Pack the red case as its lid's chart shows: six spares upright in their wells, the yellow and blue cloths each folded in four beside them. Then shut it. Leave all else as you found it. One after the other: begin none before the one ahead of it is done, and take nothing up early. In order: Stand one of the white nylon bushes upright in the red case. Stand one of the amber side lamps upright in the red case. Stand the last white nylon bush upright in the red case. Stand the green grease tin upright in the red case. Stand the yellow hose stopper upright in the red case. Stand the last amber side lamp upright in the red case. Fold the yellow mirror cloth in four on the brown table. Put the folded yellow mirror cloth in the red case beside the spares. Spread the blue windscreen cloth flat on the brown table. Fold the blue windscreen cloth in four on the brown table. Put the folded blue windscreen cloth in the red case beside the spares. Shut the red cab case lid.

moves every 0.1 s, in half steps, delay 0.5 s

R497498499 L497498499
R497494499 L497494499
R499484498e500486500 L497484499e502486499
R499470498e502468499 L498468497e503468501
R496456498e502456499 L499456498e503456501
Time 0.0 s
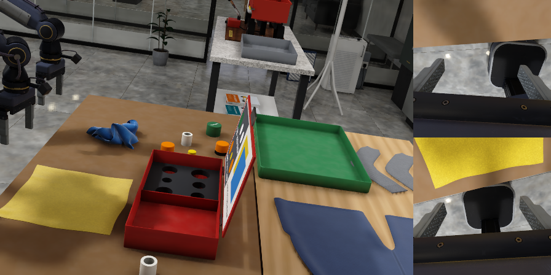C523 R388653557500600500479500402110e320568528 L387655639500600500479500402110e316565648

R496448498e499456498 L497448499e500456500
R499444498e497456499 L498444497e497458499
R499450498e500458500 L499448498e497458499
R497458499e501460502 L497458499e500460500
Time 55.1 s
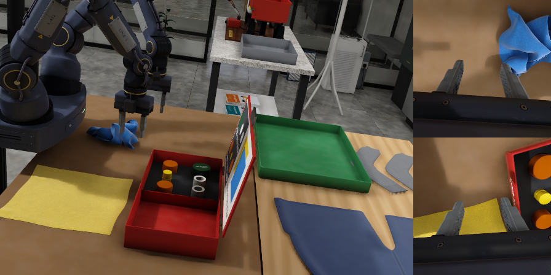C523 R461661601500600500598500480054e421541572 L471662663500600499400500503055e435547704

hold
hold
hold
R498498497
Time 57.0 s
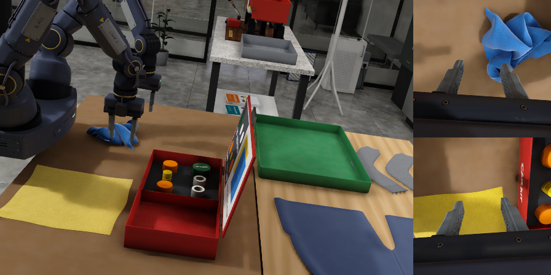C523 R454661588500600500599500490054e416542556 L461662656499600500401499510055e423545693

B480437500
L498498501 B481438501
B483445500
B484451500
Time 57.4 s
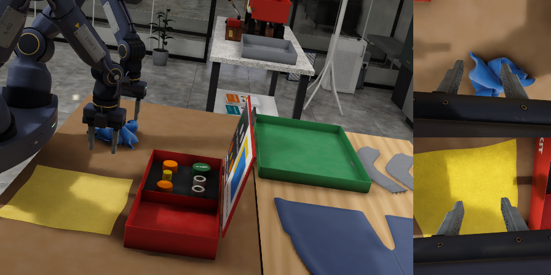C523 R444661563500600500600500490054e406542531 L451662631500600500401499510055e413545668

B487459500
B490467500
B493476500
B495485501
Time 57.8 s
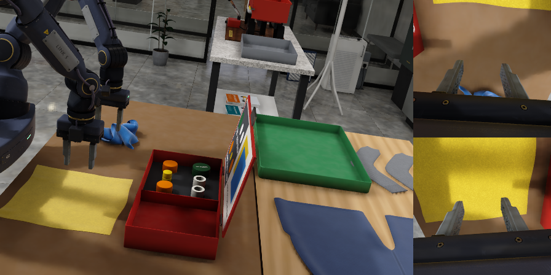C523 R433661537500600500600500490054e396542505 L440661604499600500401499510055e403545641

hold
hold
hold
hold
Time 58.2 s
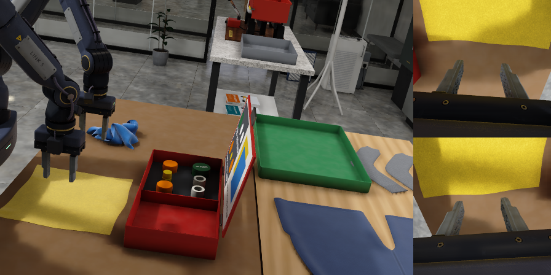C523 R426661518500600500600500490054e389542487 L433661586500600500401500510055e396545623

hold
R499518498 L497518499
R500540500 L497538499
R502550499 L499550498
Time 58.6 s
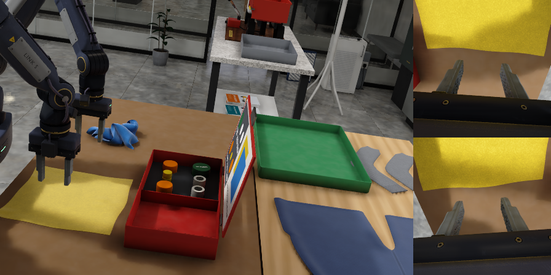C523 R425661516500600500600500490054e387542484 L432662583499600500401499510055e394545620

R502548499 L499548498
R500546500 L497546499
R500546500 L497546499
R500546500 L497546499499498498500
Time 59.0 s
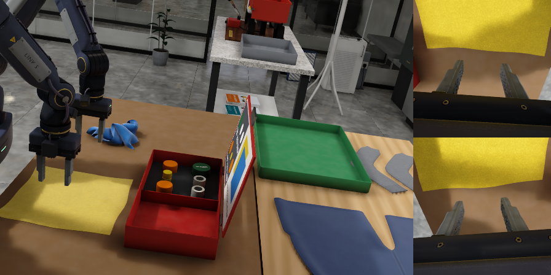C523 R425663515500600500600500490054e388542484 L432663583500600500401500510055e395546620

R502550499 L497548499
R501548497501498497500 L497548499
R499546498 L499546498
R500542500 L499542498
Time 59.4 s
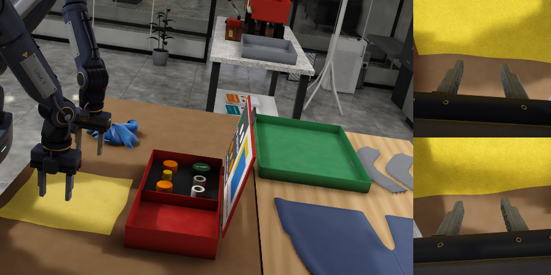C523 R425674515499600500600501490054e396548488 L432674583499600500401499510055e403551617

R500538500500500500500 L500538500
R499526498 L498524501
R499512498 L497510499
L497504499502500499500
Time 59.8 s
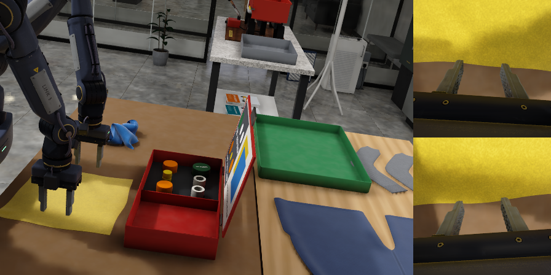C523 R426684515500600500600500491054e404554493 L432684583500600500400500509055e410556613

L497502499
hold
hold
R497502499500500500490 L497502499500500500490
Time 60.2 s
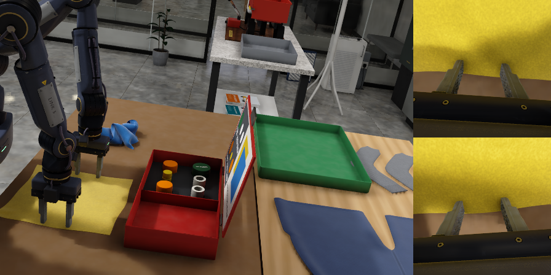C523 R426692515500600500600500491054e409559497 L432692583500600500400500509055e416561609

R497502499500500500490 L497502499500500500490
R498502501500500500490 L497502499500500500490
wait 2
R497502499500500500490 L497502499500500500490
R497502499500500500490 L497502499500500500490
R497502499500500500490 L497502499500500500490
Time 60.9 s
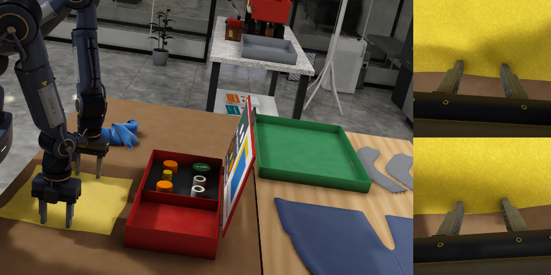C523 R426692515500600500600500491054e409560497 L432692583500600501400500509055e416561608

R497502499500500500490
R497502499500500500490
R497502499500500500490
R497502499500500500492
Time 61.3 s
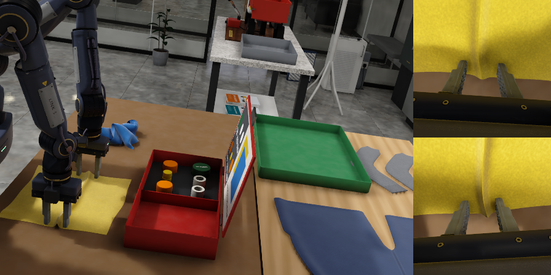C523 R427692515500600500600500491035e409560497 L432692583500600501400500509045e416561607

R497502499500500500492
R497502499500500500492 L497502499498500501490
L497502499500500500490
L498502501500500500490
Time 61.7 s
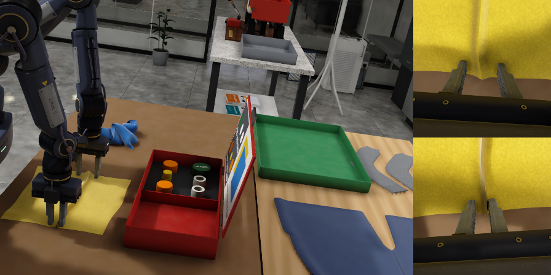C523 R427692515500600500600500491016e409560497 L432692583500600501400500509045e416561607

L497502499500500500490
L498502501500498500491
L497502499500500500492
L497502499500500500495
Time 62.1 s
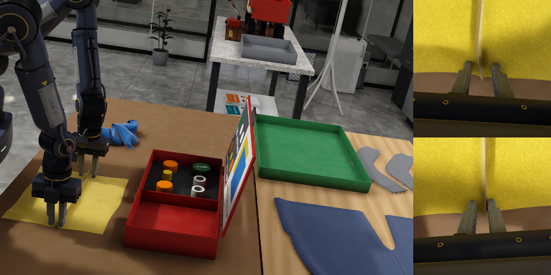C523 R427692515500600500600500491016e409560497 L432692583500600500400500509029e416561608

hold
hold
hold
hold
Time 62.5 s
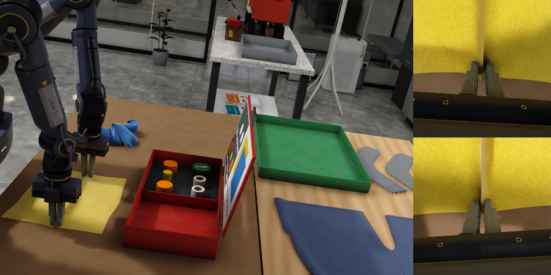C523 R427692515500600500600500491006e409560497 L432692583500600500400500509010e416561608

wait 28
R496498498
R496496498
R497496499500500500495
hold
hold
hold
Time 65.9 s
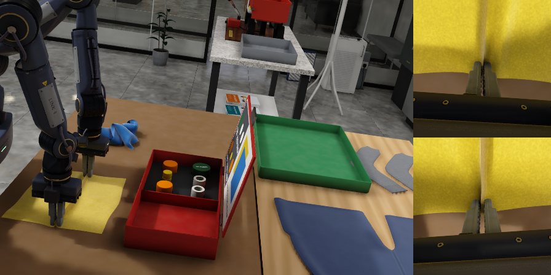C523 R427692515500600500600500491006e409560497 L432692583500600500400500509003e416561607

hold
hold
R511470495 L509474496
R524440494 L523444492
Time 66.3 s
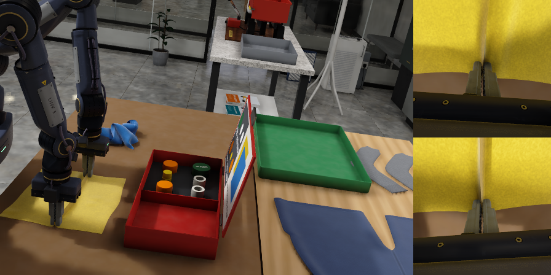C523 R426692515500600500600500491002e409559497 L432692583500600500400500509003e416561608

R534420490 L533420488
R539412487 L537408488
R545408485 L543406486
R550410484500498500500 L547410484500498500500
R560418482 L557416482
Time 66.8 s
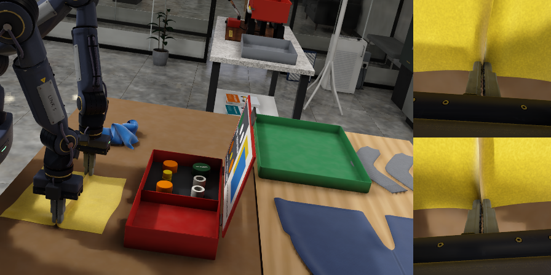C523 R428688515500600500600500491002e407558495 L434689582500600500400500509003e415560609

R572428479 L568424477
R582444475 L579440475
R588452474500498500500 L587450472500498500500
R582466472501498497500 L581464474501498497500
